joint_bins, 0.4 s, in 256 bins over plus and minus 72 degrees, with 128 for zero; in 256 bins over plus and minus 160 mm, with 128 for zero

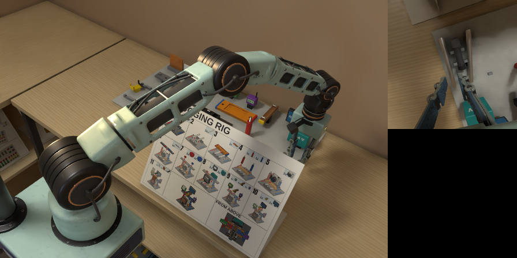R joints 16 67 -14 51 15 63 -27, 651 -250 70, 0 0 -100, 3 100 0, 30. Torso joints 416. Base. Camera -199 -425 912, 60 41 -69, 61 -79 5

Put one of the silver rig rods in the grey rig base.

129 135 128 122 128 127 129 55 128 128 128 128
